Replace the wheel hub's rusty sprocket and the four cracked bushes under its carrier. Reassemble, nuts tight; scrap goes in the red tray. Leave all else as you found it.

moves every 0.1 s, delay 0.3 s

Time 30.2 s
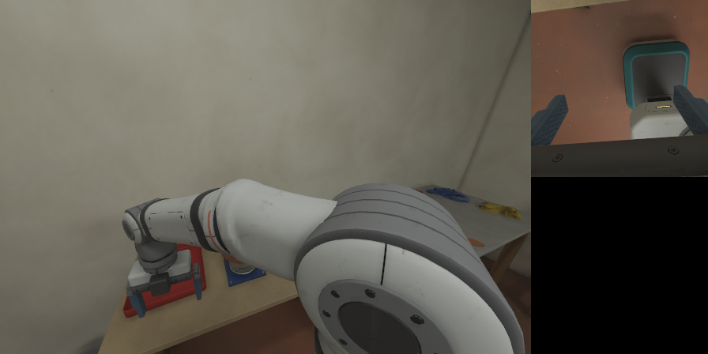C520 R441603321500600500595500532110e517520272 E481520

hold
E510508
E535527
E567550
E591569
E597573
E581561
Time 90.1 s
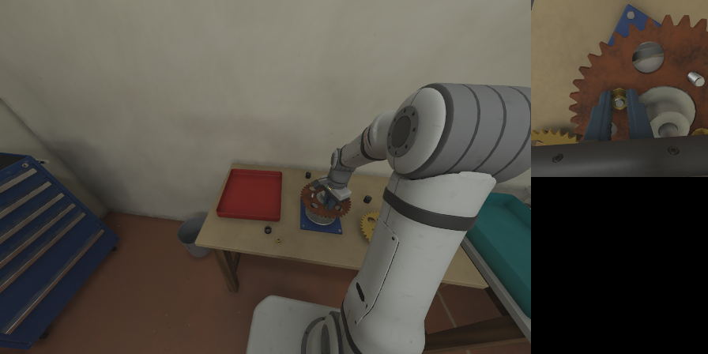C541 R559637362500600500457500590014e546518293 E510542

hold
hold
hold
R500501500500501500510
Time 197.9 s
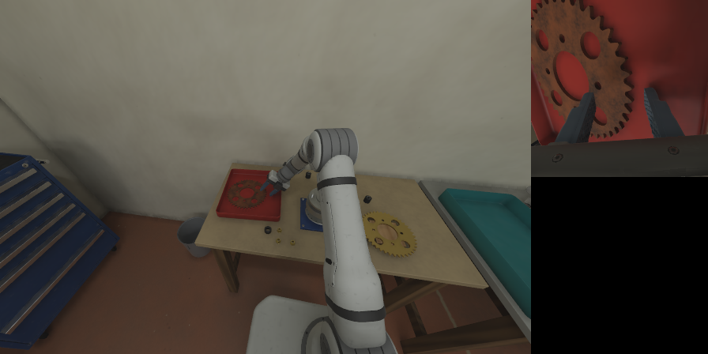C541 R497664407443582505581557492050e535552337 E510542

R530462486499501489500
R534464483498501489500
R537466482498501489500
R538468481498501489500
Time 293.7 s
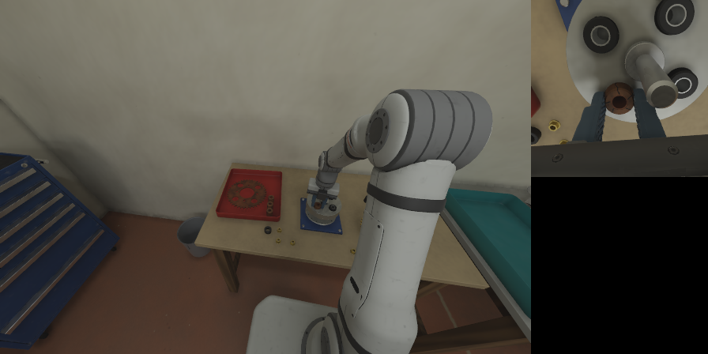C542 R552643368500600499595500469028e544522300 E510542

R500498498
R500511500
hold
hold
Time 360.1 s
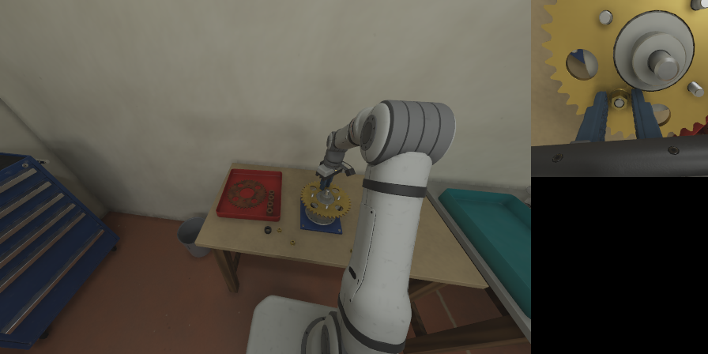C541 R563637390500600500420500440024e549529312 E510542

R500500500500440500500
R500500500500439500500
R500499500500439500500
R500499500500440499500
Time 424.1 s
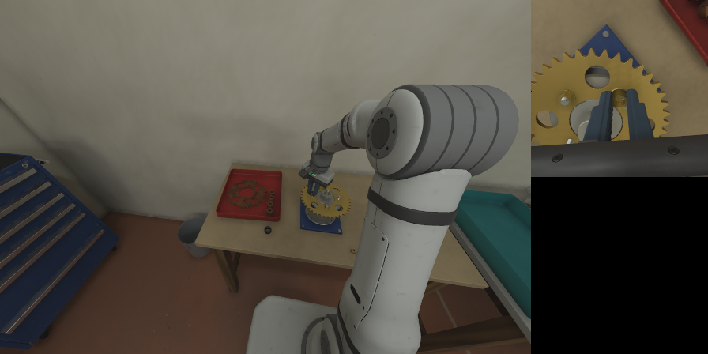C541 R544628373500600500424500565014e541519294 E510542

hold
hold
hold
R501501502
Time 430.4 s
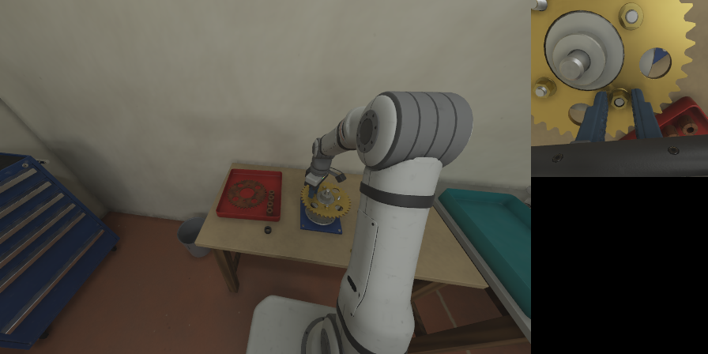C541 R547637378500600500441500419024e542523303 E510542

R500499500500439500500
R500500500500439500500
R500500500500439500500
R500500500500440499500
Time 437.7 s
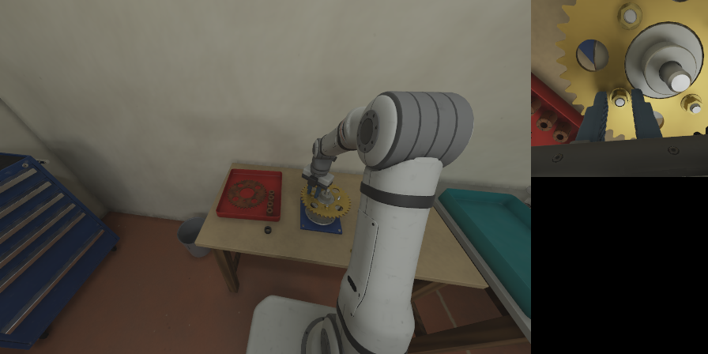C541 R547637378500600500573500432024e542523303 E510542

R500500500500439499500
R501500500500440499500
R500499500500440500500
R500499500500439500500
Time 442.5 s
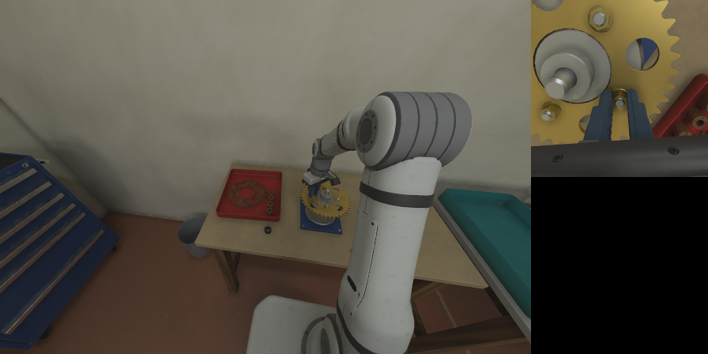C541 R547637378500600500412500452014e542523304 E510542

R500501500500498500500
R500501500500496500500
R499500500500493500500
R499499500500482500500
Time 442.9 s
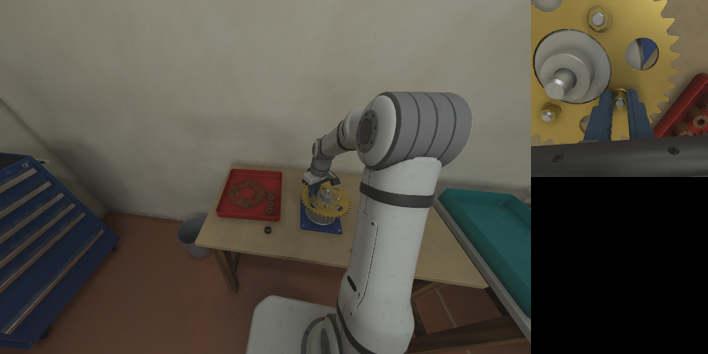C541 R547637378500600500412500452015e543523304 E510542

R500499500500470500500
R500499500500456500500
R500499500500445500500
R500499500500440500500
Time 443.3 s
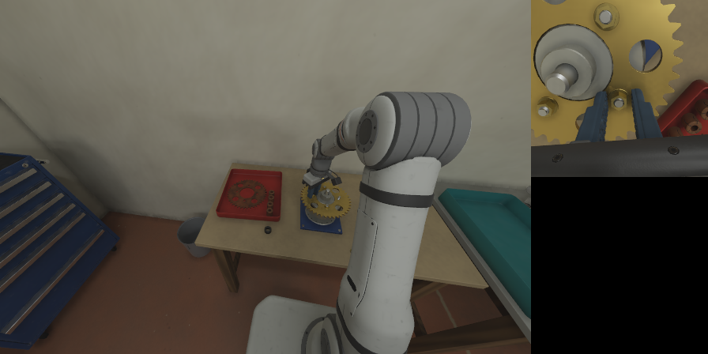C541 R547637378500600500420500441024e542523304 E510542

R500500500500440500500
R500500500500440500500
R500500500500439500500
R500500500500439500500
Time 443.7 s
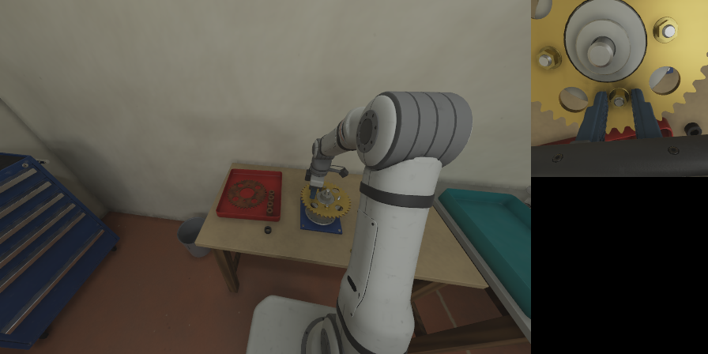C541 R547637378500600500482500402024e542523303 E510542

R500500500500440500500
R500500500500440499500
R500500500500439499500
R500500499500439500500
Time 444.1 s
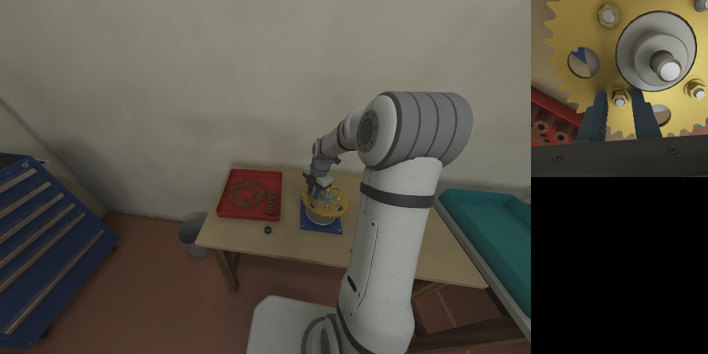C541 R547637378500600500565500424024e543523303 E510542

R500500499500439500500
R500499500500439499500
R500499500500440499500
R500500500500440500500
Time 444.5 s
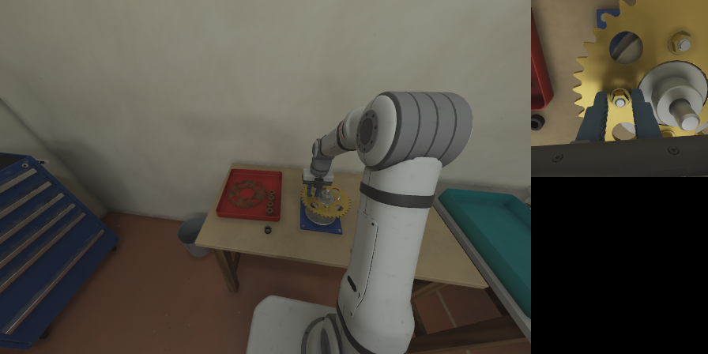C541 R547637378500600500600500504024e543523303 E510542

R501500500500439500500
R500500500500439499500
R500500500500440499500
R500500500500440500500
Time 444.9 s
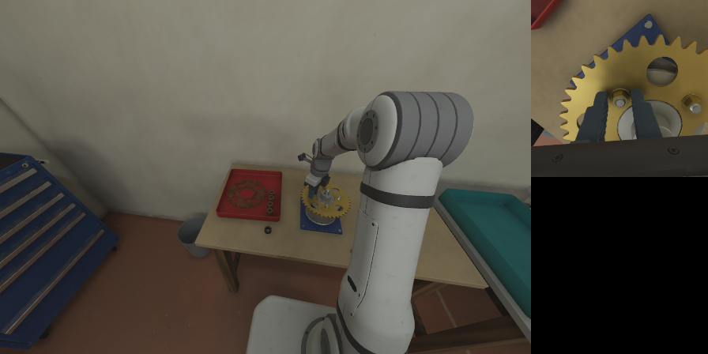C541 R547637378500600500560500580024e543523303 E510542

R500500500500439500500
R500500500500439499500
R500500500500443499500
R500499500500464500500
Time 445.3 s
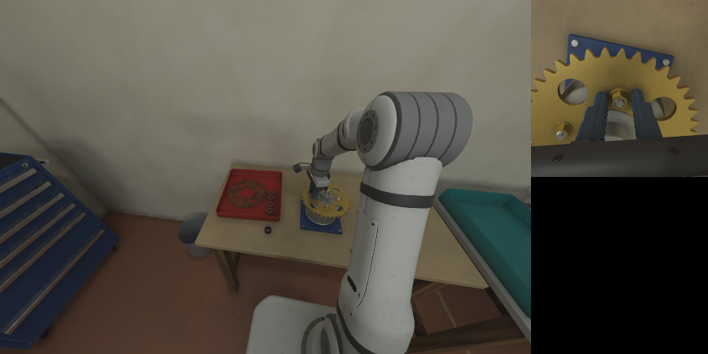C541 R547637378500600500475500597024e543523304 E510542

hold
hold
R500500500500500500500
hold
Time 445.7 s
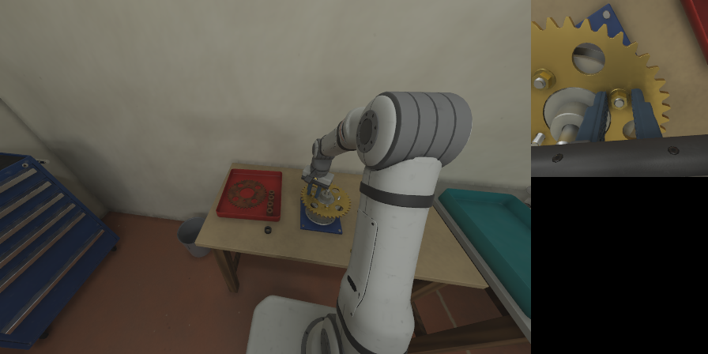C541 R547637378500600500417500555024e543523304 E510542

R500500500500500500476
hold
R500500499500501500500
R500500499500504500500
R500500500500507500500
R500500500500517500500
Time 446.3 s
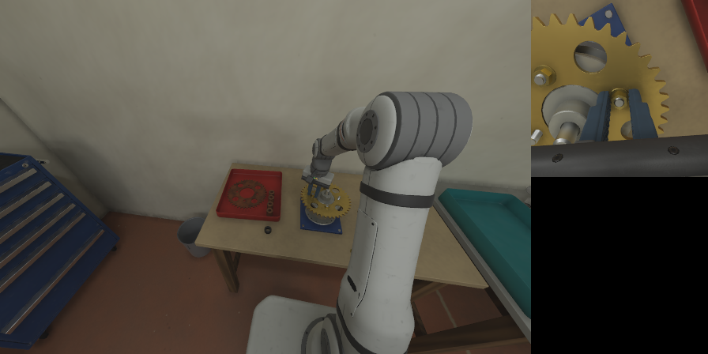C541 R547637378500600500414500552015e543523304 E510542

R500501500500530500500
R500501500500544500500
R500501500500555500500
R500501500500560501500
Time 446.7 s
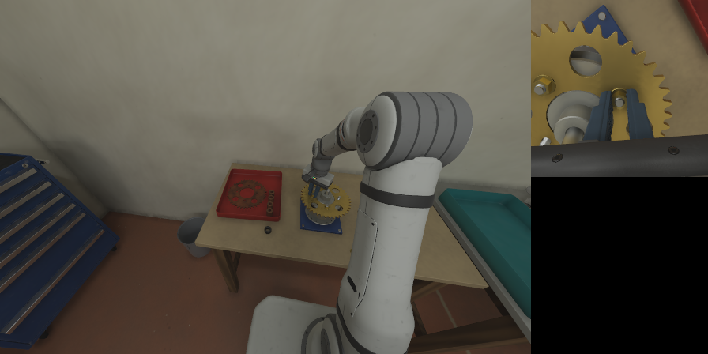C541 R547637378500600500426500567014e543523304 E510542

R500501500500561501500
R500501500500561500500
R500501500500561500500
R500501500500560500500
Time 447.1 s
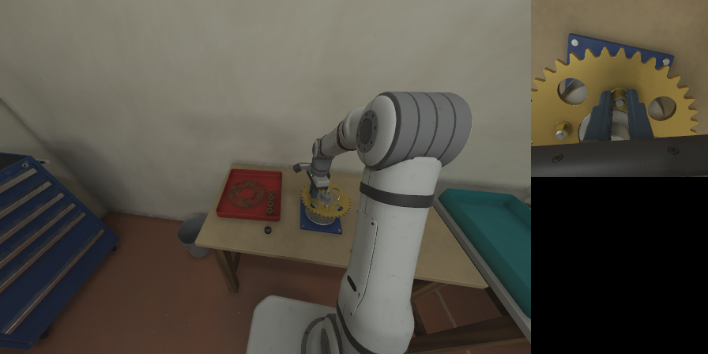C541 R547637378500600500497500600014e543523304 E510542

R500501500500560500500
R500501500500561500500
R500501500501561500500
R500501500501561500500
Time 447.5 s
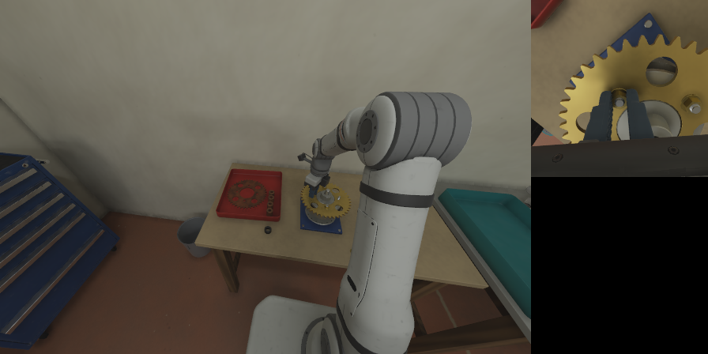C541 R547637378500600500576500565014e543523304 E510542

R500501500500561501500
R500501500500561501500
R500501500500561500500
R500501500500560500500
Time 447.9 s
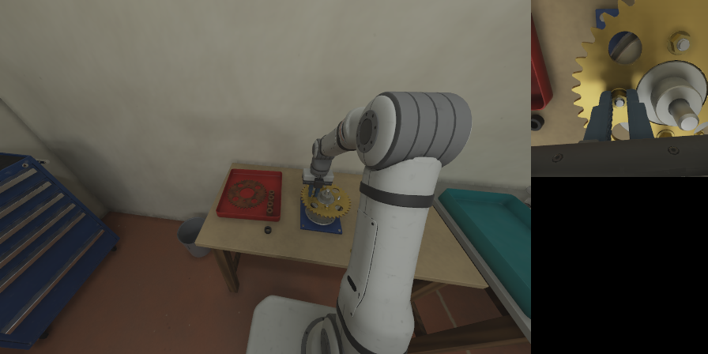C541 R547637378500600500598500481014e542523304 E510542

R500501500501560500500
R500501500501561500500
R500501500500561500500
R500501500500561501500
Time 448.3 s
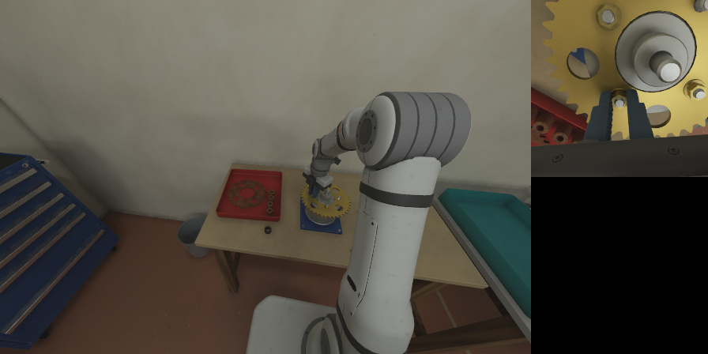C541 R547637378500600500547500412014e543523304 E510542

R500501500501561501500
R500501500501561500500
R500501500500556500500
R500501500500535500500
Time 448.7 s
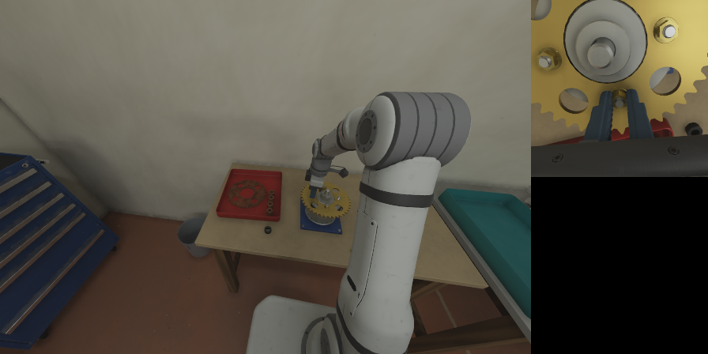C541 R547637378500600500460500408014e543523304 E510542

R500501500500513500500
hold
R500501500500500500500
R500501500500500500510
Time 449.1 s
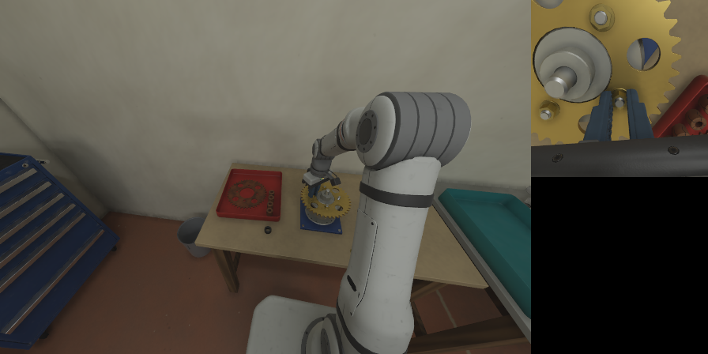C541 R547637378500600500413500451014e543523304 E510542

hold
R500501500500498500500
R500500499500496500500
R500500499500493500500
R500499500500482500500
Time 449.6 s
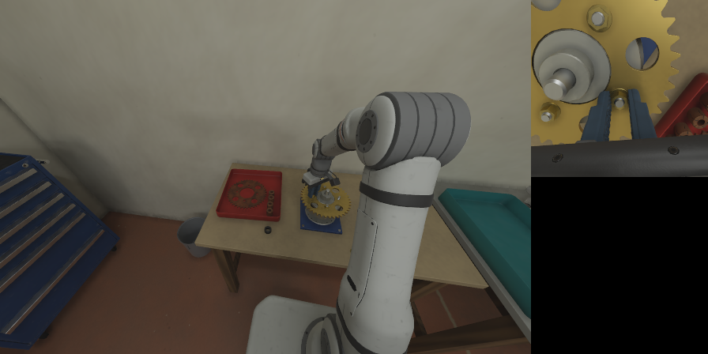C541 R547638378500600500412500452022e543523304 E510542

R500499500500470500500
R500499500500456500500
R500499500500446500500
R500500500500441500500
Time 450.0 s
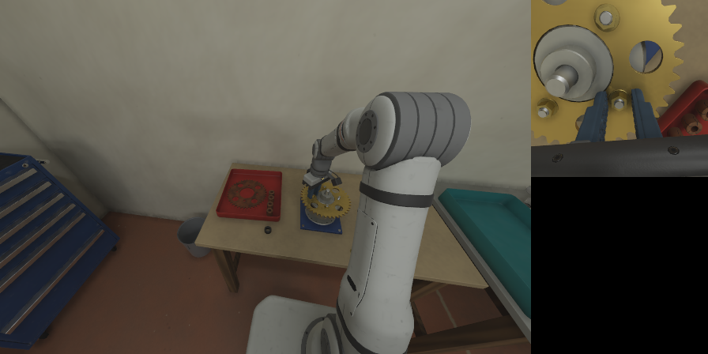C541 R547638378500600500420500440024e543523304 E510542

R500500500500439500500
R500500500500439500500
R500499500500439500500
R500500500500439500500
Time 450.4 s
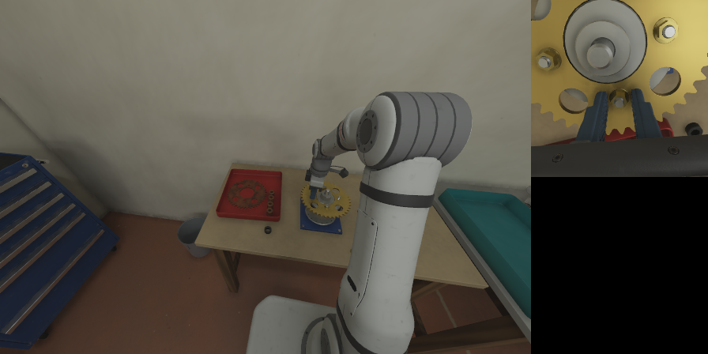C541 R547638378500600500481500402024e543523304 E510542

R500500500500440499500
R500500500500440499500
R500500500500439500500
R500500500500439500500
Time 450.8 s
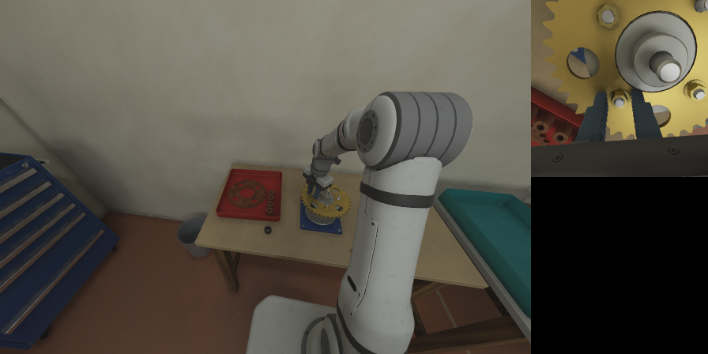C541 R547637378500600500566500424024e543523304 E510542

R500500500500440500500
R500499499500440499500
R500499499500439499500
R500500500500439500500
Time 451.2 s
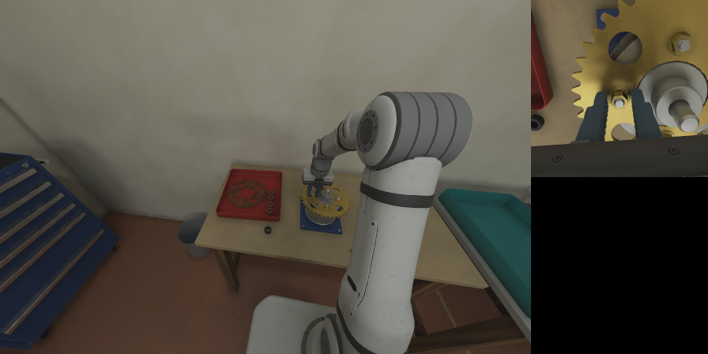C541 R547638378500600500600500504024e543523304 E510542

R500500500499439500500
R500500500500439499500
R500500500500440499500
R500500500500440500500
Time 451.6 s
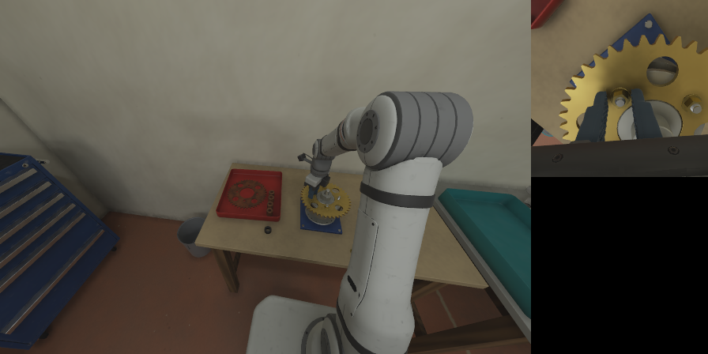C541 R547637378500600500568500573024e543523304 E510542

R500500500500439500500
R500499500500439500500
R500499500500444500500
R500500500500464500500
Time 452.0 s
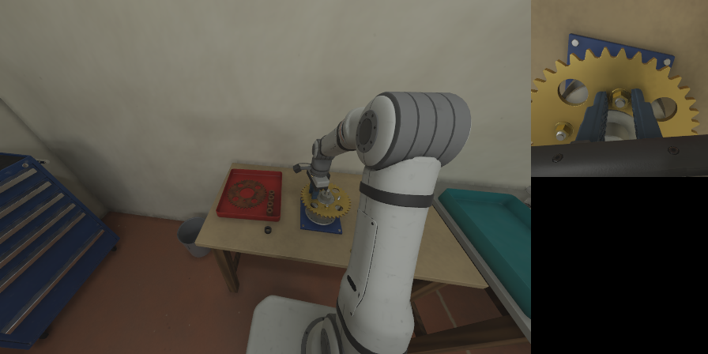C541 R547638378500600500475500597024e543523304 E510542

hold
hold
hold
R500500500500500500476
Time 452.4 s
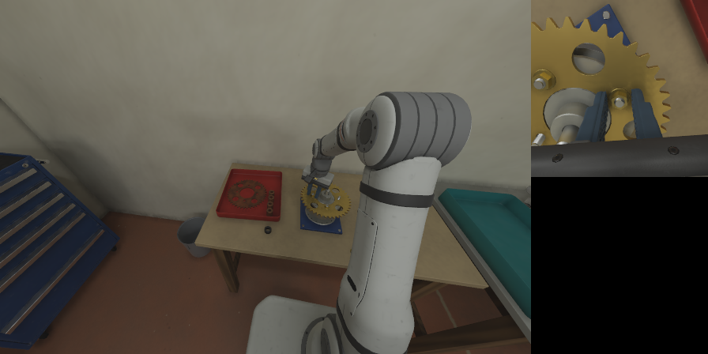C541 R547637378500600500417500556024e543523304 E510542

R500500500500501500500
R500500500500503500500
R500500500500507500500
R500500500500518500500
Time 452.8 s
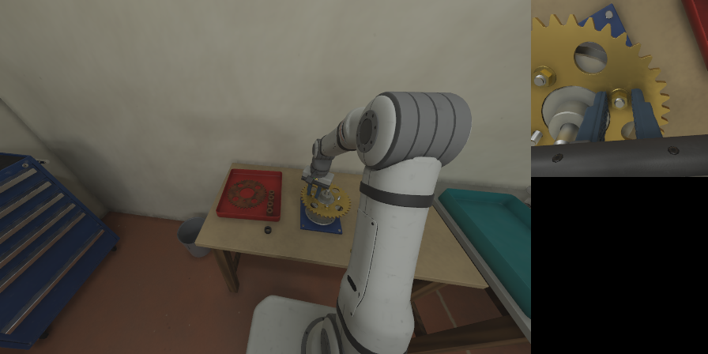C541 R547638378500600500414500552021e543523304 E510542

R500501500500530500500
R500501500500542500500
R500501500500551500500
R500501500500555500500
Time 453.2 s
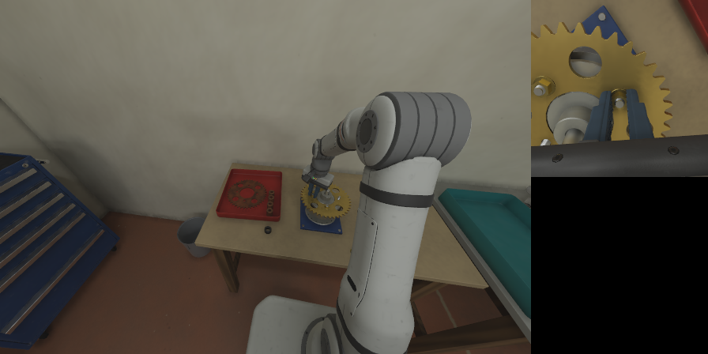C541 R547638378500600500426500567014e543523304 E510542

R500501500500555500500
R500501500500555500500
R500501500501556500500
R500501500501556500500
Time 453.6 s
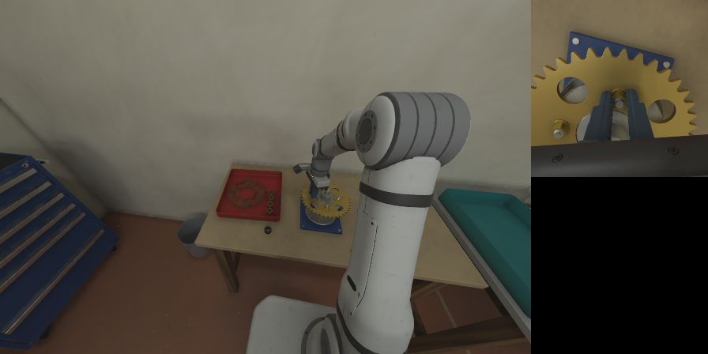C541 R547638378500600500491500600014e543523304 E510542

R500501499500556500500
R500501499500555501500
R500501499500555501500
R500501499500556500500
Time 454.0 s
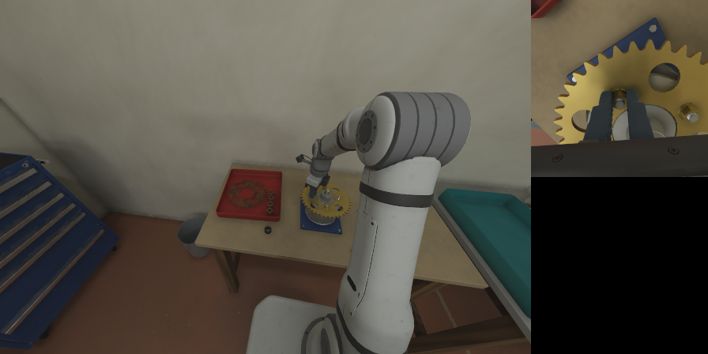C541 R547638378500600500567500574014e542523304 E510542

R500501499500556500500
R500501499500556500500
R500501499500555500500
R500501499500555501500
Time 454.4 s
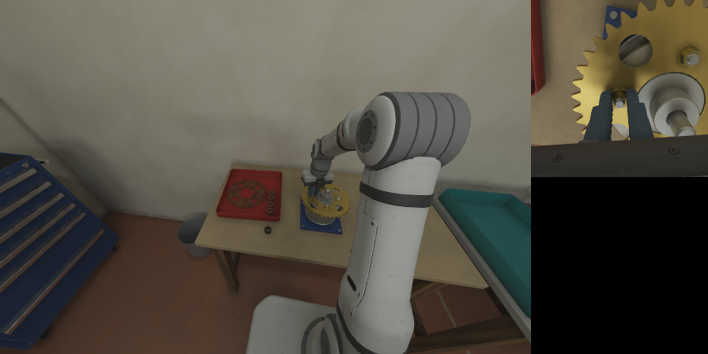C541 R547638378500600500600500502014e542523304 E510542

R500501499500556501500
R499501499500556500500
R499501499500555500500
R499501500500555500500
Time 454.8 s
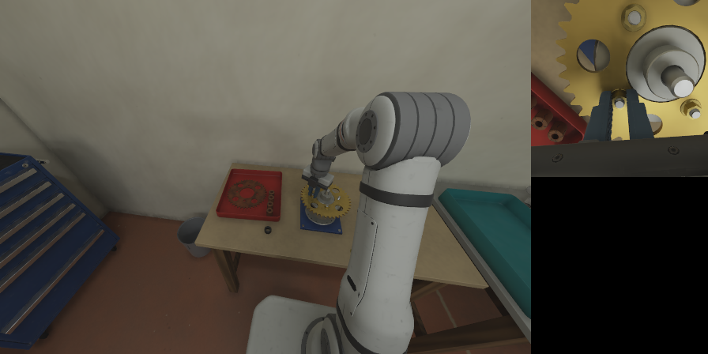C541 R547638378500600500577500436014e543523304 E510542

R499501500501556500500
R499501500501556500500
R499501500500553501500
R500500500500482500500
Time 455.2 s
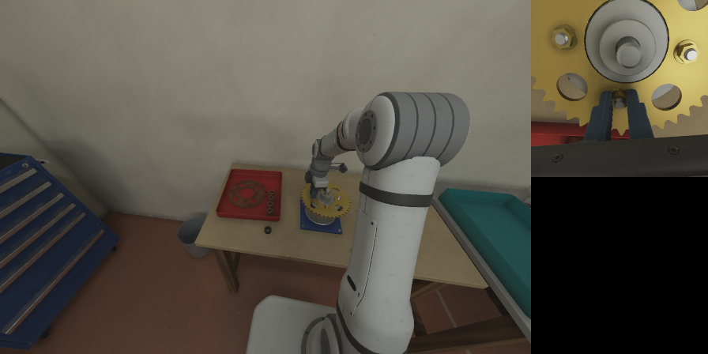C541 R547638378500600500505500400014e542523304 E510542

hold
hold
hold
hold
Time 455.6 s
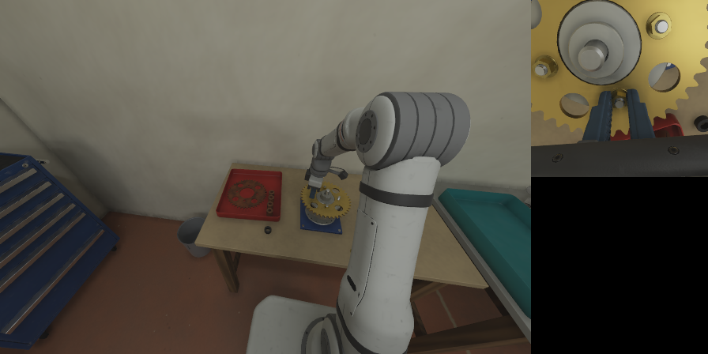C541 R547638378500600500460500408015e542523304 E510542

R500500500500500500514
hold
hold
hold
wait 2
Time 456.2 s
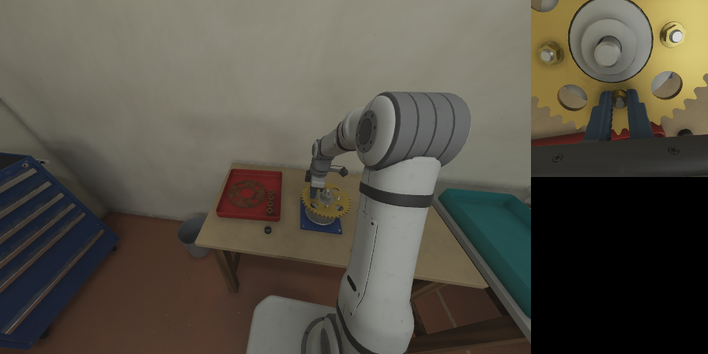C541 R547638378500600500480500402014e542523304 E510542

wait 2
R501488500500497500500
R502477499500494500500
R506469492500487500500
R512468484500479500500
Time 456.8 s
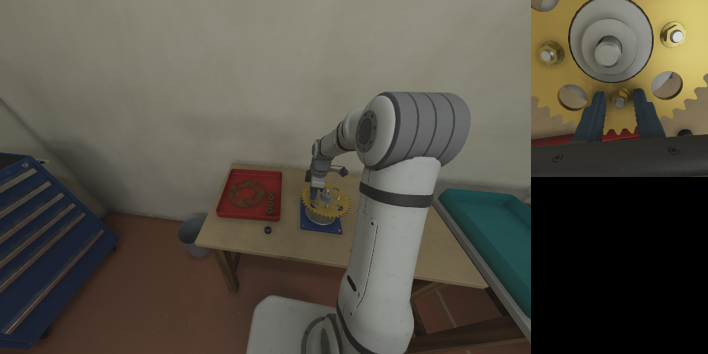C541 R547638378500600500480500402028e542523304 E510542

R522478473500474500500
R529492464499472500500
R533505460499471500500
R533513459500470499500
